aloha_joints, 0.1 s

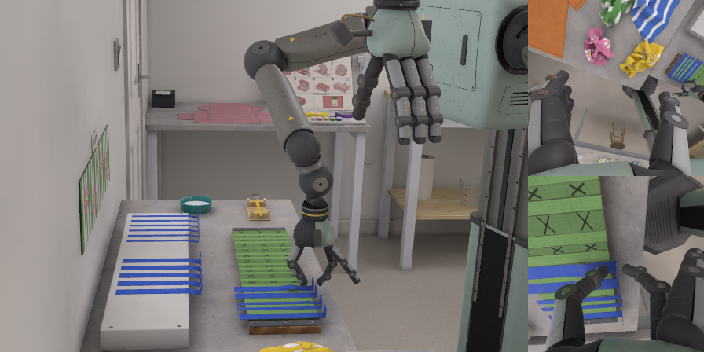R joints 76 25 -123 108 -55 -24 7, 357 -116 42, -1 1 -100, -95 31 1, 20, tips 0 -20 144, 23 97 134, 0 17 146, -23 96 135. L joints -31 144 27 82 -79 46 -156, 548 425 527, 0 0 -100, 0 -100 0, 126, tips 0 76 145, 23 -74 147, 0 -74 147, -23 -74 147. Torso joints 866. Base. Camera 1093 1246 720, -39 -88 -27, -92 40 3
[-0.547, 2.509, 0.466, 1.428, -1.370, 0.797, -2.718, 1.00, 0.000, 0.076, 0.145, 0.023, -0.074, 0.147, 0.000, -0.074, 0.147, -0.023, -0.074, 0.147, 1.319, 0.443, -2.144, 1.893, -0.964, -0.410, 0.127, 0.15, 0.000, -0.020, 0.144, 0.023, 0.097, 0.134, 0.000, 0.017, 0.146, -0.023, 0.096, 0.135, 0.866, 0.000, 0.000, 0.000]

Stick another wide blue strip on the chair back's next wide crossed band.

[-0.547, 2.506, 0.467, 1.433, -1.368, 0.793, -2.714, 1.00, 0.000, 0.076, 0.145, 0.023, -0.074, 0.147, 0.000, -0.074, 0.147, -0.023, -0.074, 0.147, 1.369, 0.473, -2.123, 1.883, -0.979, -0.261, 0.085, 0.18, 0.000, -0.021, 0.145, 0.023, 0.101, 0.130, 0.000, 0.017, 0.146, -0.023, 0.102, 0.130, 0.867, 0.000, 0.000, 0.000]
